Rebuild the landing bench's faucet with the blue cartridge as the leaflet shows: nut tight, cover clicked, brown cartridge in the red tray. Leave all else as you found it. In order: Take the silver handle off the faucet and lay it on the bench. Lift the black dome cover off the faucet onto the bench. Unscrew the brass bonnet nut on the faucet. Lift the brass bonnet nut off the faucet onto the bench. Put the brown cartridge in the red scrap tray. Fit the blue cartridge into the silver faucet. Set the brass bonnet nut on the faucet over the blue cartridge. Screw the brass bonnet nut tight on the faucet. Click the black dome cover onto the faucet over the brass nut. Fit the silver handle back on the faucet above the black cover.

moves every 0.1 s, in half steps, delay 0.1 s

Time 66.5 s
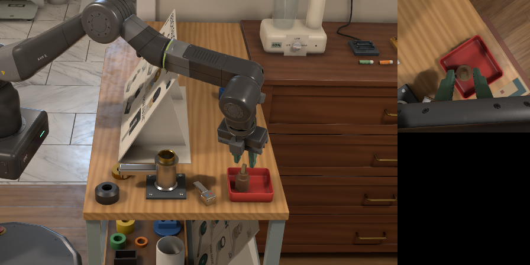C533 R537739583516594530589500455030e451660610

hold
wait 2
R498500497
R498490497e501482514
R499474498e501466514
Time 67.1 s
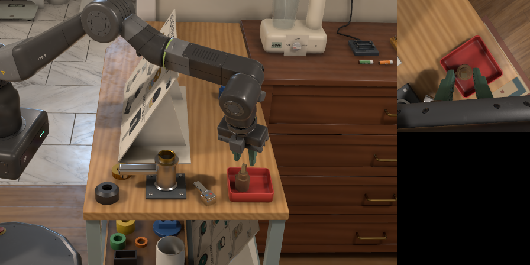C533 R537738583516594530589500455030e451660610

R499458498e502452516
R499456498e502448516
R498460497e502450516
R499474498e502464516
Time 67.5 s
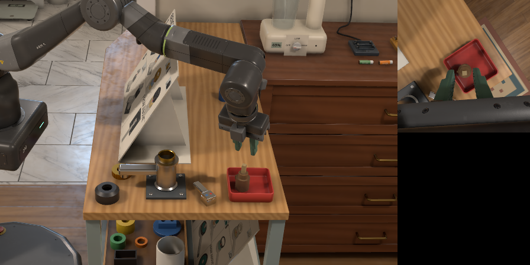C533 R537730583516594530589500455030e450652610

R499490498
hold
hold
hold
